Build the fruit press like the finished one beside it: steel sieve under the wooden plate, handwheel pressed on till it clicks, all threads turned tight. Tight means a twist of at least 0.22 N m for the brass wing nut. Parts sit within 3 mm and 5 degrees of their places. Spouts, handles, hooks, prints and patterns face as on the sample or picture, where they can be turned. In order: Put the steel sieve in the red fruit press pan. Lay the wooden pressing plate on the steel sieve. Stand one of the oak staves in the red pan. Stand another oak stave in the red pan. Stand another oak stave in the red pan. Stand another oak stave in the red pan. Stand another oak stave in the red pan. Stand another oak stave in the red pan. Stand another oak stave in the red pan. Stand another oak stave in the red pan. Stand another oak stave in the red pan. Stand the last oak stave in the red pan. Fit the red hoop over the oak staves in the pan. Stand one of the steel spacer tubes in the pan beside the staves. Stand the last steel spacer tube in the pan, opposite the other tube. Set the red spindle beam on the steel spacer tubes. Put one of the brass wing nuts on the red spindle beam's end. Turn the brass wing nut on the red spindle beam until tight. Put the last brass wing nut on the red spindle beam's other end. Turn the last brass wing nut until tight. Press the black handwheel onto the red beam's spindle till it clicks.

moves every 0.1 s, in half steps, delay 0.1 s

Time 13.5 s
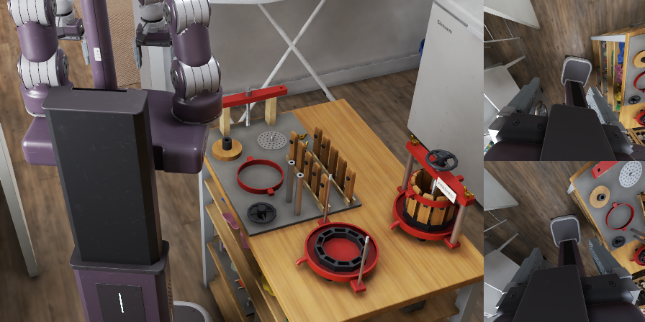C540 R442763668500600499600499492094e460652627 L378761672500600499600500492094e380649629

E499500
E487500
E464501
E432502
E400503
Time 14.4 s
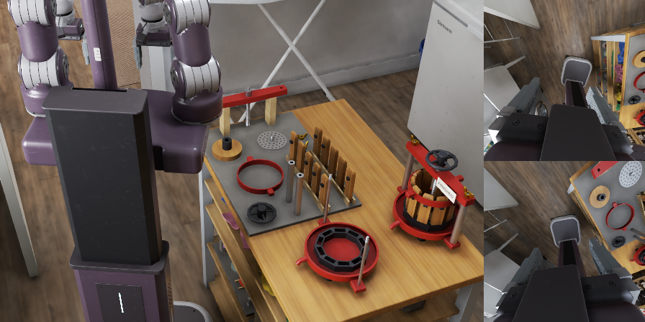C540 R442763668500600499600499492094e460652627 L378761672500600499600500492094e380649630

E352505
E371504
E398503
E431502
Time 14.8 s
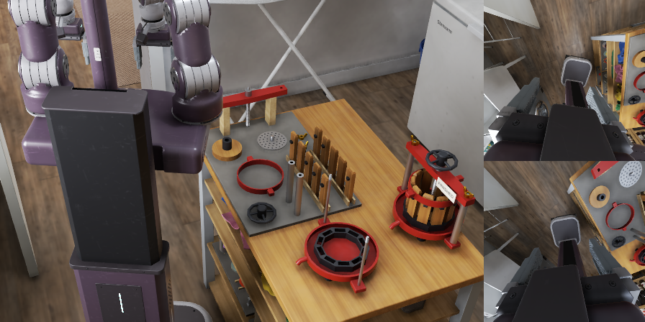C540 R442763668500600499600500492094e460652627 L378761672500600499600500492094e380649630

hold
hold
hold
hold
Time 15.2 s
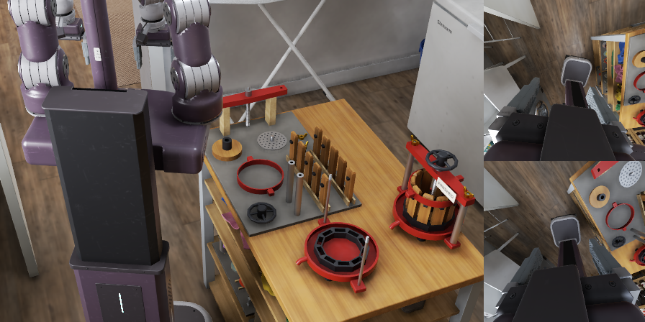C540 R442763668500600499600500492094e460652627 L378761672500600499600500492094e380649630

hold
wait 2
R515510500500504500500
R532522505500508500500
R555542512500514500500
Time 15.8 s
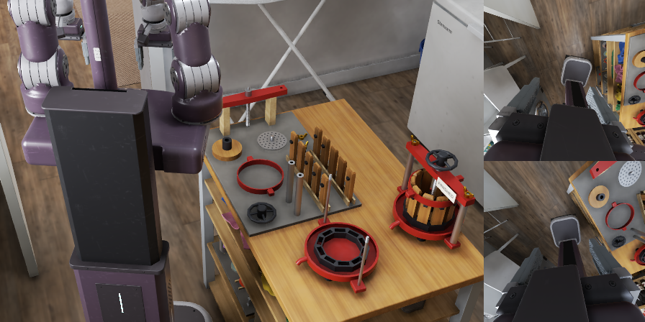C540 R444764668500600499600499491094e461652628 L378761672500600499600500492094e380649630

R572560519500520500500
R582572519502526501500
R584574520502530499500
R584572520501532498500
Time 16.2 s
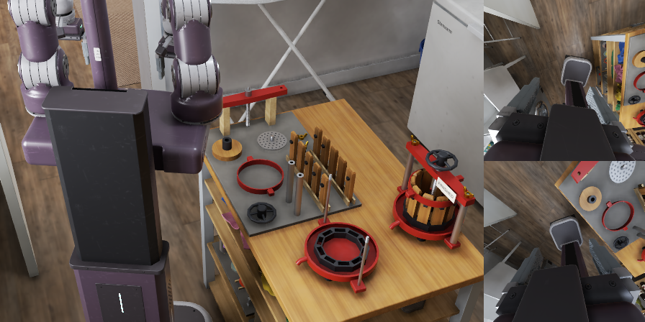C540 R459777672499600499597500475094e465658637 L378761672500600499600500492094e380649629

R583572522501536498460
R579568521502538499460
R576566518502540499460
R572562519502540499484
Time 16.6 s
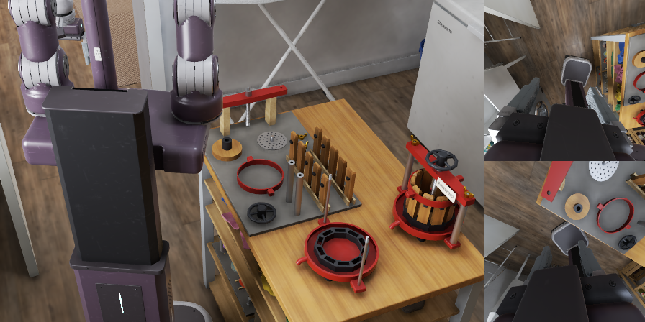C540 R475793677499600498587500451041e474669650 L378761672500600499600500492094e380649629

R570560518502538499500
R567558519502538499500
R567560519502540499500
R571560520502540499500
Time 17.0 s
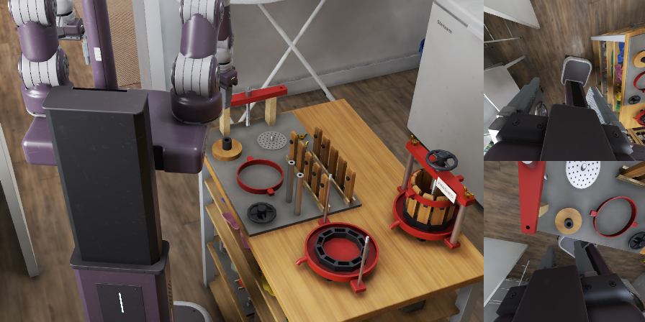C540 R490806681499600499569500428038e485681657 L378761672500600499600500492094e380648629

R573562521501540498500
R576566524501540498500
R580572525502538499500
R583574524503534497500
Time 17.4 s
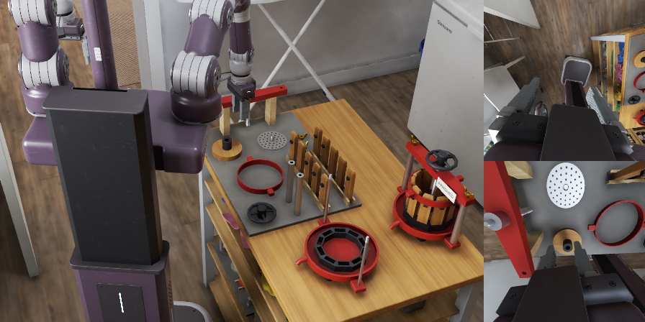C540 R505820686499600499546499411038e496695662 L378761672500600499600500492094e380648629

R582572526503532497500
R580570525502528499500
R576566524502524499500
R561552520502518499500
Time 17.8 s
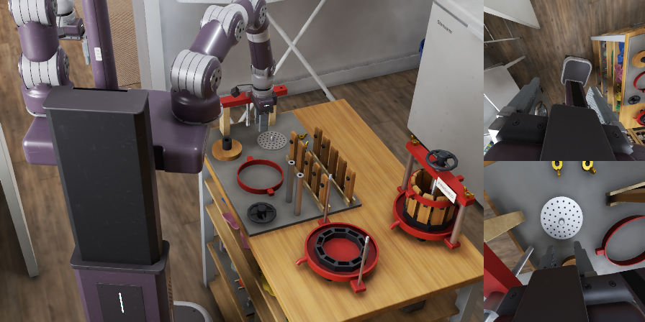C540 R522836691499600499525500403038e508713663 L378761672500600499600500492094e380648629

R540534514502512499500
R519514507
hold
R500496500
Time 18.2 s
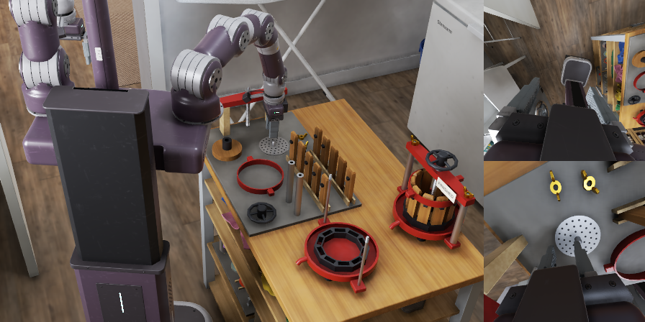C540 R530842694499600500518500402038e513725662 L378761672500600499600500492094e380648629

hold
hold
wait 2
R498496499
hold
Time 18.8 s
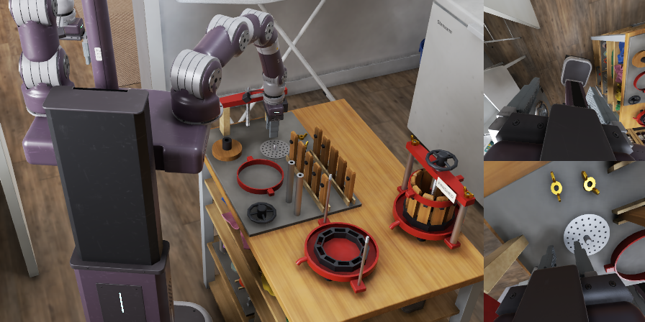C540 R530842694500600500518501402038e513725662 L378761672500600499600500492094e380648629

hold
hold
R501496490500496500500
R502496480500490500500
R504494470500484500500
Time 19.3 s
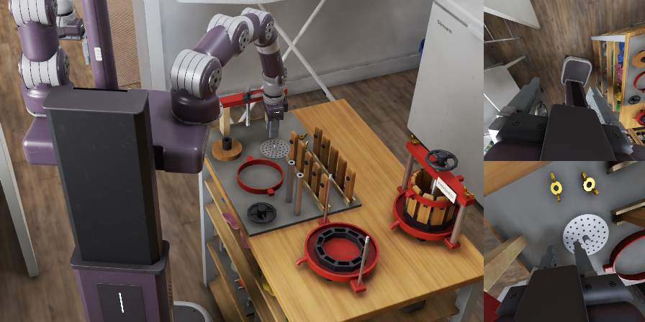C540 R530842693500600501520501402038e513724662 L378761672500600499600500492094e380648629

R507494462499478498500
R507492460499476498500
R505492462500476500500
R505492468500480500500
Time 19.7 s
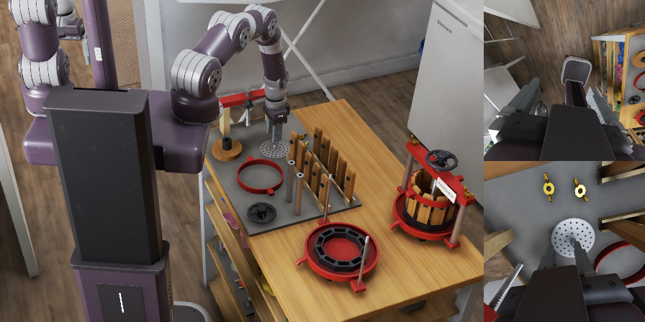C540 R531841686500600500536500407038e515721660 L378761672500600499600500492094e380648629

R505494474500488500500
R502496486500494500500
hold
hold
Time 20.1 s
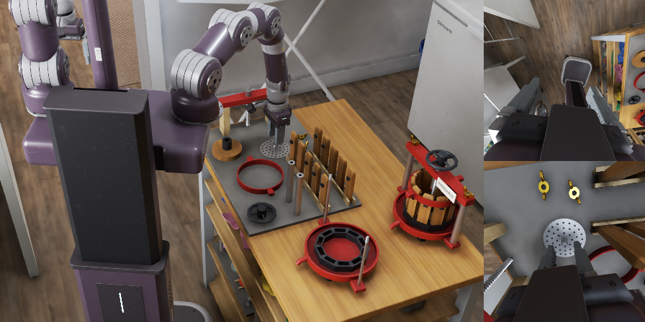C540 R532840681500600501544501410038e517718658 L378761672500600499600500492094e380648629

hold
R499508498
R499518498
R499530498
R501536498
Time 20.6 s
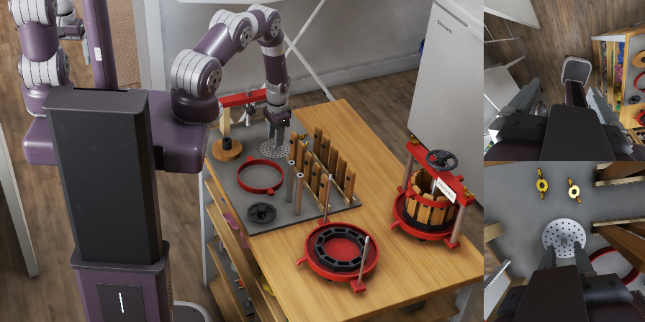C540 R532842681500600500543500410038e517720658 L378761672500600499600500492094e380648629

R501534498
R501522498500500500487
R499510498
R498504499
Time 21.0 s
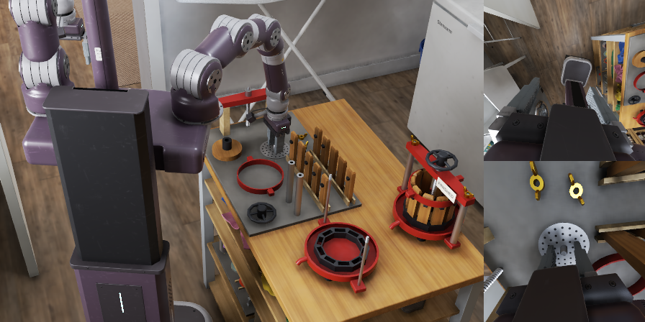C540 R532849681500600500543500410038e517728658 L378761672500600499600500492094e380648629

R498500499
hold
hold
R499498498500500500475
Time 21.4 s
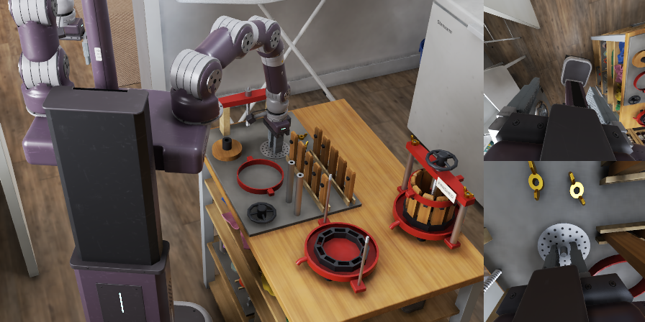C540 R532850681500600500543500410025e517728658 L378761672500600499600500492094e380648629

hold
hold
hold
R499494498
R499480498
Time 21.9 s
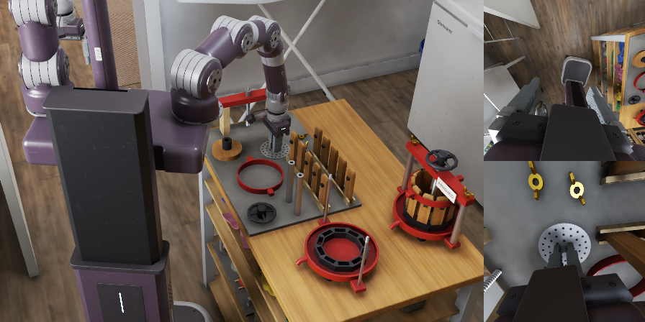C540 R532850681500600500543500410013e517728658 L378761672500600499600500492094e380648629

R500460500
R500428500
R498400499
R499386498
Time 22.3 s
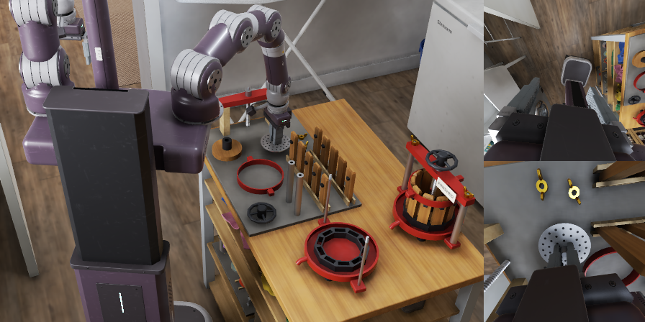C540 R532839681500600500543500410013e517720658 L378761672500600499600500492094e380648629

R501384496498502499500
R515388490498506499500
R535396479500510500500
R559414463500510500500
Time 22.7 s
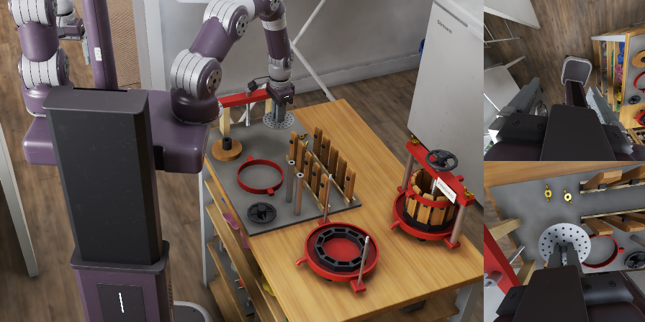C540 R534816680500600500541500409013e516698654 L378761672500600499600500492094e380648629

R576434451500512500500
R587456442498514499500
R592470435498514499500
R587482427500514500500
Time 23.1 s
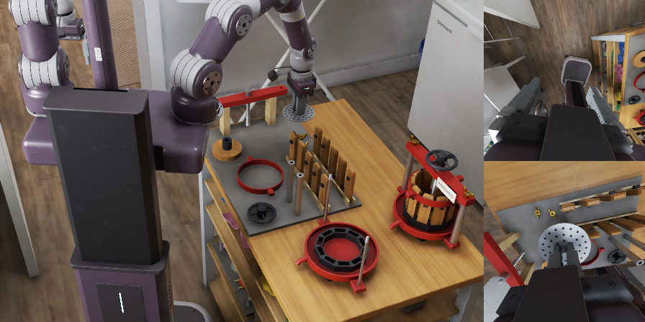C540 R551804670500600500533500406013e523688644 L378761672500600499600500492094e380648629

R585490422500516500500
R579496414498518499500
R574502409499520498500
R567508405499520498500
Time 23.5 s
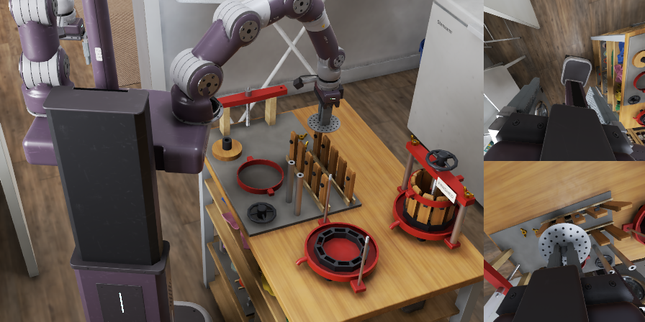C540 R568803653499600500521500402013e533688633 L378761672500600499600500492094e380649629

R560512401499520498500
R549518395500522500500
R541520393500522500500
R531520390499522498500
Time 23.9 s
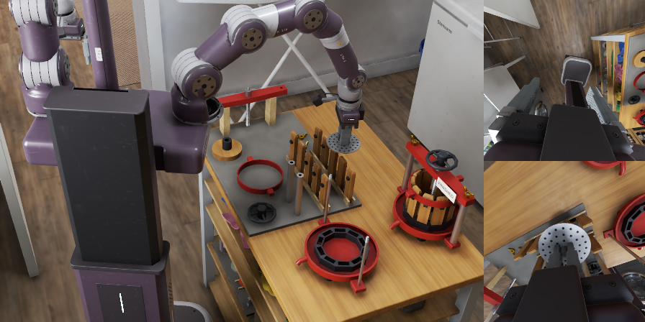C540 R580806633499600501506501400013e542691620 L378761672500600499600500492094e380649629

R522520388499522498500
R512522387498520499500
R504524385498520499500
R496528384498520499500
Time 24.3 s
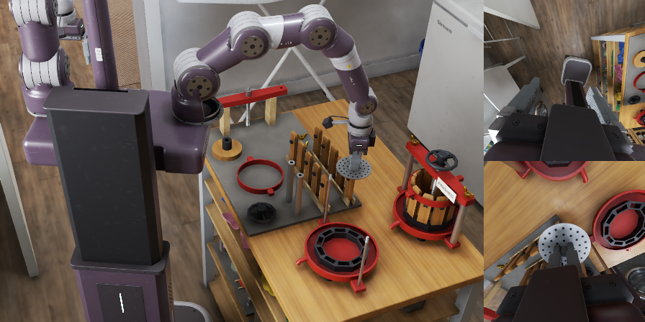C540 R584811610500600500491500400013e547694606 L378761672500600499600500492094e380649630

R487530386500518500500
R480532390500516500500
R475536393498516499500
R470542396498514499500
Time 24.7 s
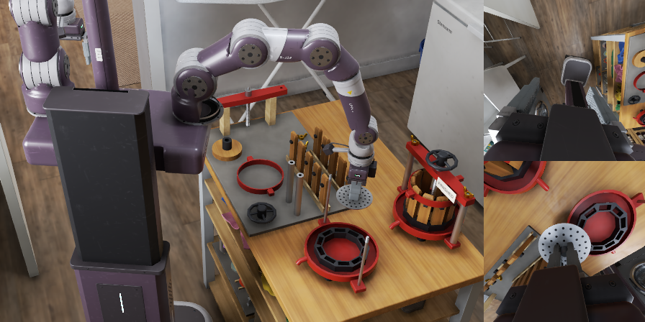C540 R582818587500600501478501402013e549699590 L378761672500600499600500492094e380649630

R469548399498512499500
R467558411498512499500
R470566425498510499500
R478558452498508499500
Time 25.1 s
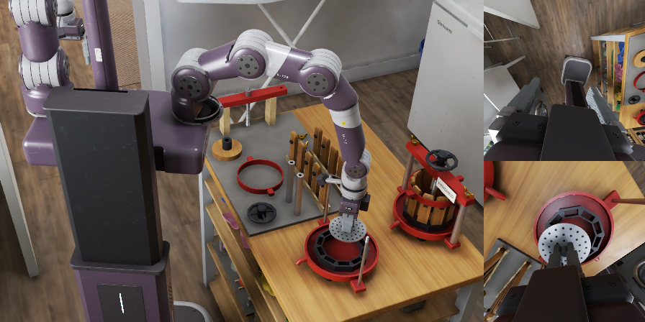C540 R575830567500600500470500405013e548707576 L378761672500600499600500492094e380649630

R488544478
R496522493
R498506499
hold
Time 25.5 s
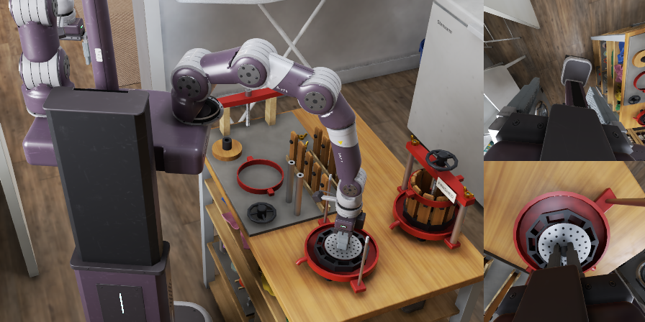C540 R574838562500600500467500406013e548716571 L378761672500600499600500492094e380649629

hold
R496502507
R494508513
R495518511
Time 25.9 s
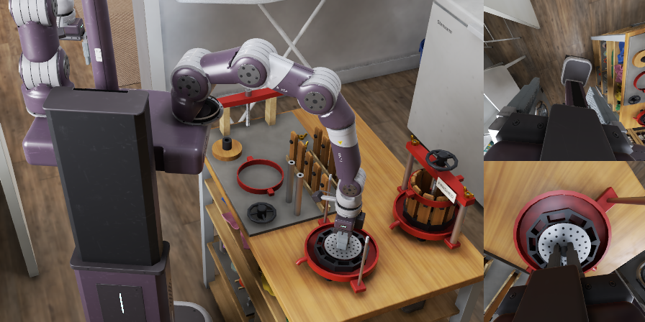C540 R573839563500600500467500406013e548716571 L378761672500600499600500492094e380649630

R497524503
R498524499
R498520499
hold
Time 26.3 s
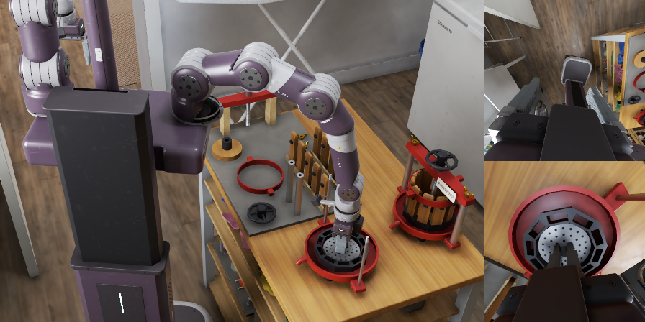C540 R573844564500600500467500406013e549721572 L378761672500600499600500492094e380649630

R498500499
R498498499
hold
R498498501500502500525
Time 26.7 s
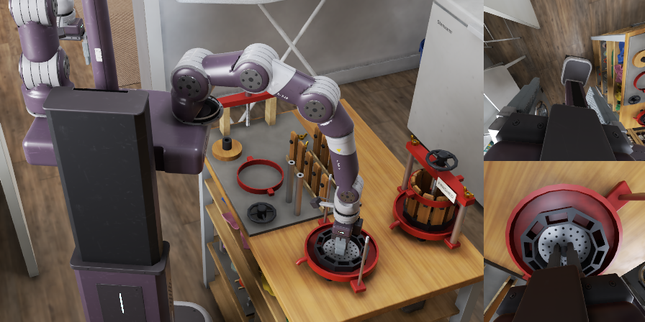C540 R573845564500600500467500406013e549723571 L378761672500600499600500492094e380649630

hold
R498498499500500500500
hold
R498496499
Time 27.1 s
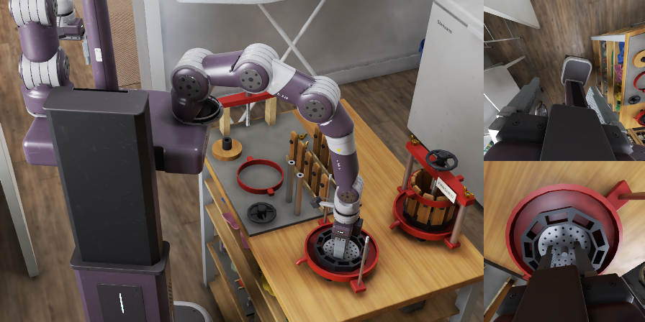C540 R573845564500600500467500406038e549723571 L378761672500600499600500492094e380649630

R498482501
R499462502
R500432500
R498408499
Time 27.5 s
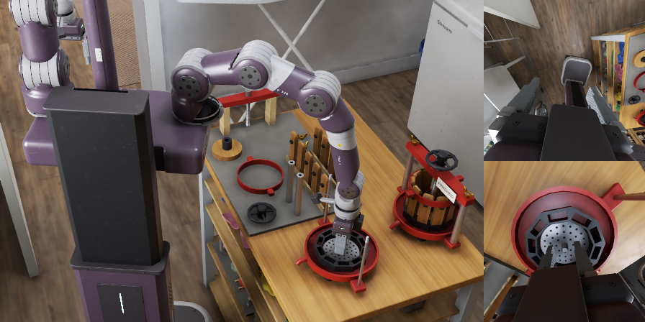C540 R573840564500600500467500406038e549719572 L378761672500600499600500492094e380649630

R496394501500498500500
R495390503500494500500
R490390512500486500500e480400513 Le501500498
R480394526501480502500
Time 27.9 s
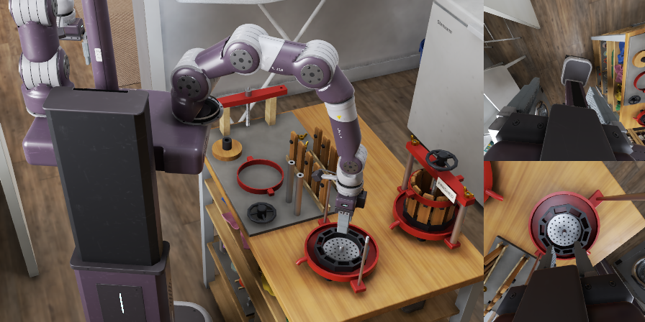C540 R573818564501600499470500405038e545700573 L378761672500600499600500492094e380649630

R469406543501478502500
R458422561499476502500
R445442576500474500500
R438460584502470501500
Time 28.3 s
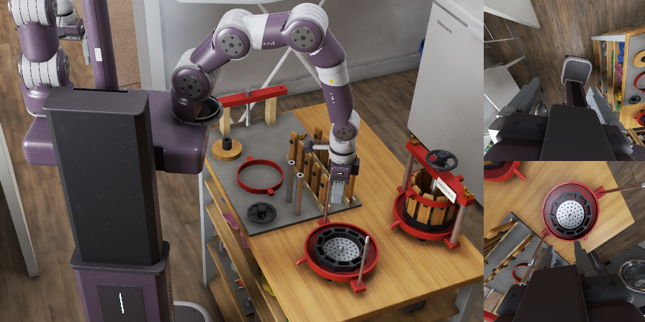C540 R566800574501600499486499401038e539680579 L378761672500600499600500492094e380649629

R435476589501468502500
R434490591499466502516
R437498590499464502500
R437502588502462501500
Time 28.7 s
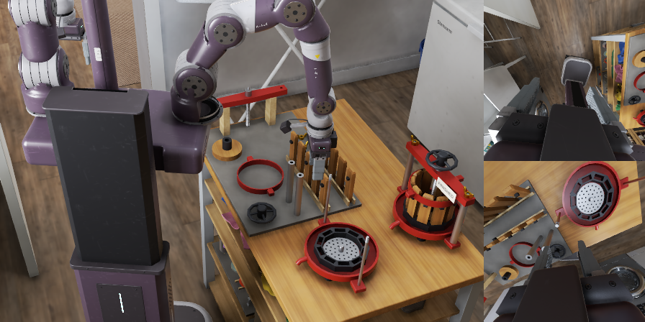C540 R552796593501600499510499400054e533672592 L378761672500600499600500492094e380649629

R438502586502462501500
R439504582502462501500
R442504579502462501500e473500565
R442506577499462502500e460506561 Le499502496
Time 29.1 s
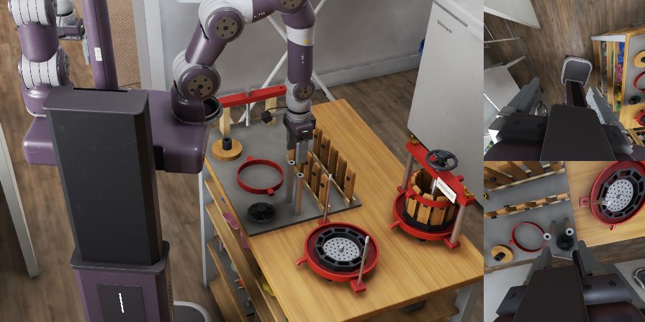C540 R540797611501600500536500407054e529670606 L378761672500600499600500492094e380649629

R443506575499462502500e448510558 Le501498498
R445506576500462500500
R443508575502460501500
R443512575502460501500
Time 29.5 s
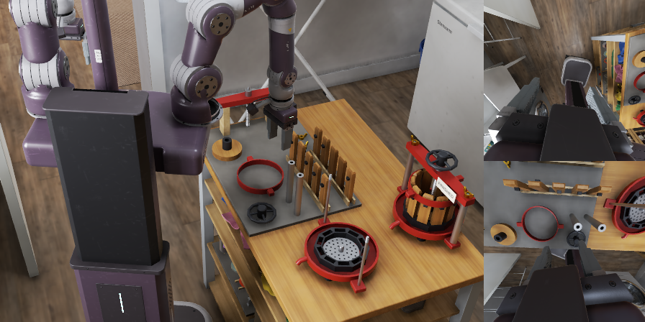C540 R529798626500600499560499420054e519672618 L378761672500600499600500492094e380649629

R442514577502462501500
R442516579502462501500
R441518583500462500500
R438522584500462500500
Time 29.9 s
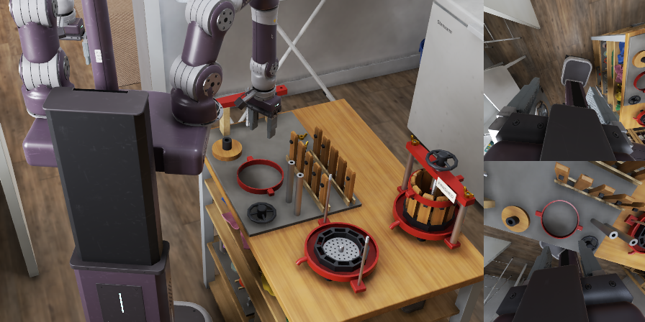C540 R518801642500600500580500440054e511674632 L378761672500600499600500492094e380649629

R436526586502462501500
R434532585502464501500
R436540586502468501500
R438546584502470501500
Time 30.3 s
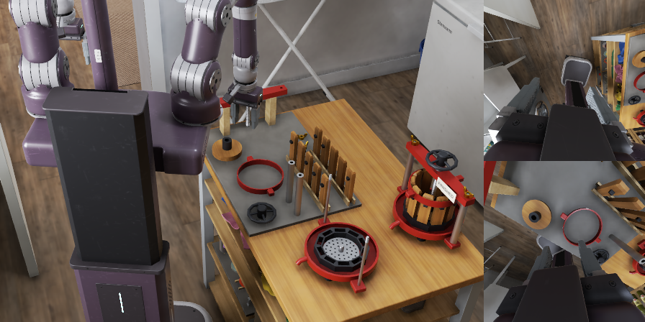C540 R505808660500600499593500463054e501681646 L378761672500600499600500492094e380649629

R442558577502472501500
R449568569502474501500
R459578555502476501500
R470584539502478501500
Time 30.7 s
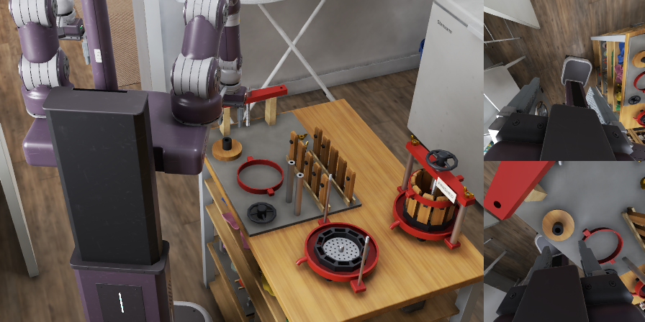C540 R494821676500600499598499482054e491694658 L378761672500600499600500492094e380649629

R481570522504484501500
R491548508504490501500e492554498 Le499498502
R498524501502494501500
hold
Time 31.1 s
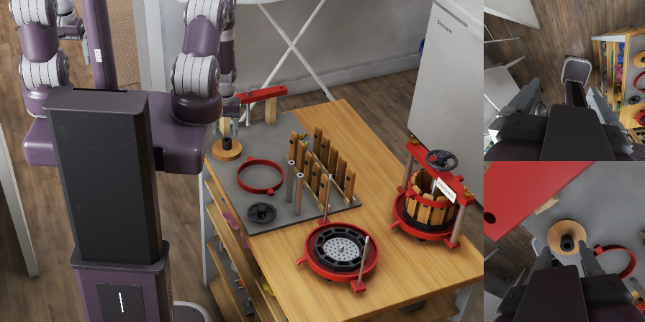C540 R491834680500600500600500492054e488708662 L378761672500600499600500492094e380649629

hold
hold
R504508495
R505520491
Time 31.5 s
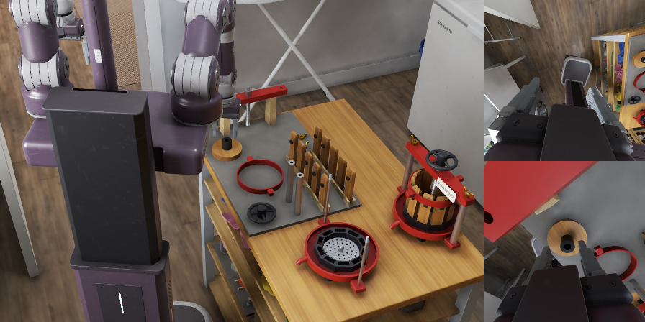C540 R491834680500600500600500492054e488710662 L378761672500600499600500492094e380649629

R505536489
R507544491
R504538495
R501526498502500501489
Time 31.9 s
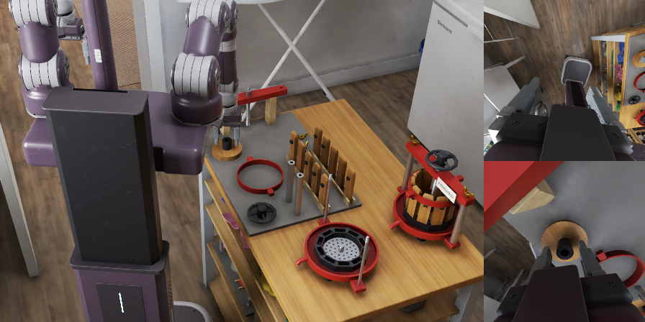C540 R492843678500600499600500492054e489716662 L378761672500600499600500492094e380649629

R501514498
R501504498
hold
hold
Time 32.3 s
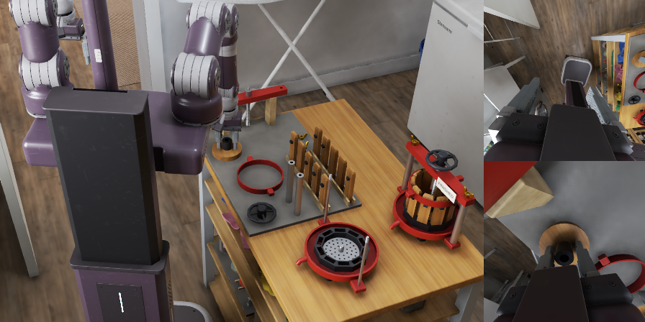C540 R492845678500600500600500492043e489720663 L378761672500600499600500492094e380649629

R501498498501500498460
R501498498501500498460
R499500498500500500490
R499500498500500500490
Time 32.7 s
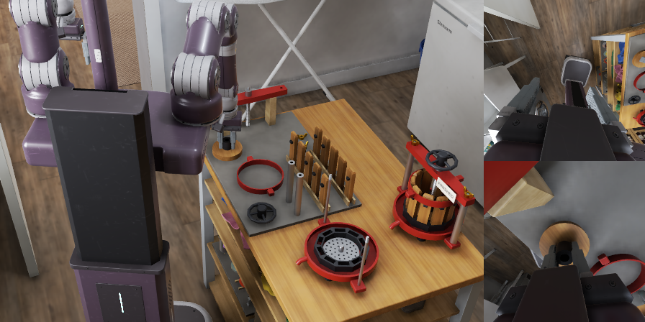C540 R492845678500600500600500492029e489720663 L378761672500600499600500492094e380649629

R499490498500500500490
R501474498500502500500
R501446496500508500500
R504414487500514500500
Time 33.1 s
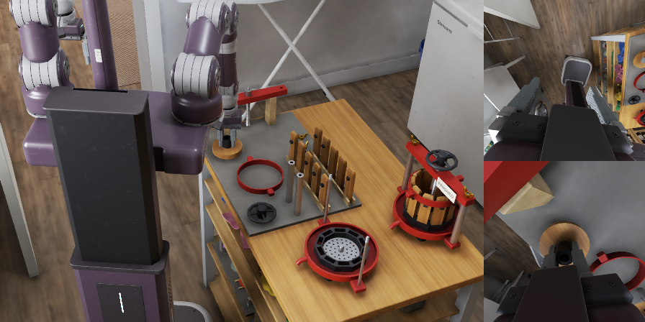C540 R492842678500600500600500491029e489718663 L378761672500600499600500492094e380649629

R508398473500520500500
R513396456498522499500
R517406440498524499500
R523416426498526501500
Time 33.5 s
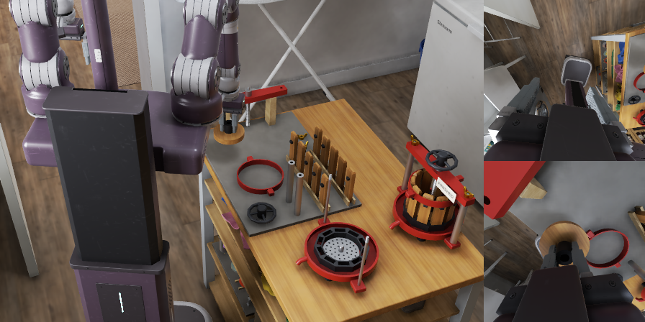C540 R494821672501600501597500477029e490698657 L378761672500600499600500492094e380649629

R531430415499530502500
R537442407500532500500
R541452401498534499500
R541462400498536501500
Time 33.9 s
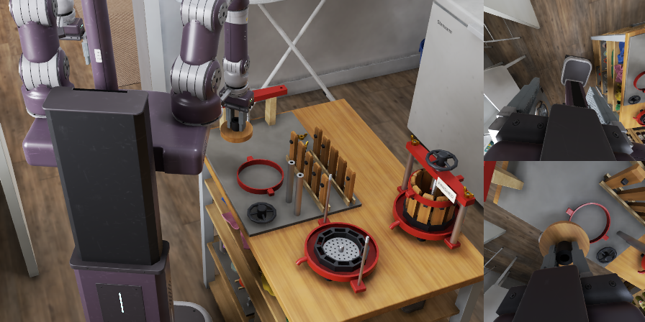C540 R501808654500600501590500456029e496682645 L378761672500600499600500492094e380649629

R545472401498538499500
R547480403500540500500
R548486406500540500500
R547490409498538499500
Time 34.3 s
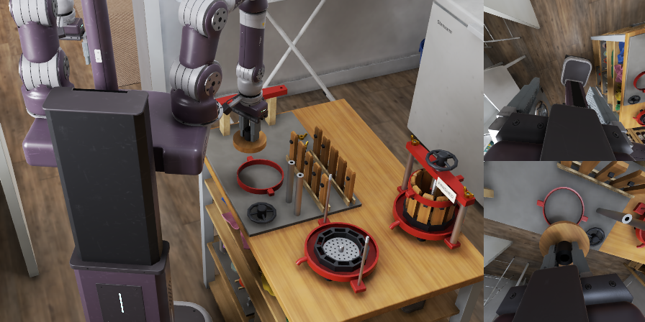C540 R511802634500600501574501433029e506675632 L378761672500600499600500492094e380649629

R550492414498538499500
R549496416498540499500
R552498419498540499500
R554500420499538498500
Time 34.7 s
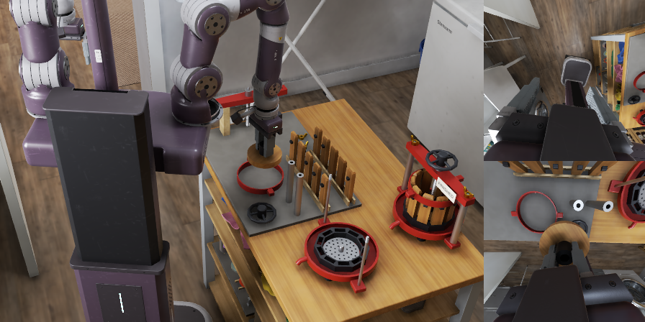C540 R521801616499600500552501415029e517674616 L378761672500600499600500492094e380649629

R556502420501540498500
R560504422500540500500
R566506421500540500500
R571506419500538500500
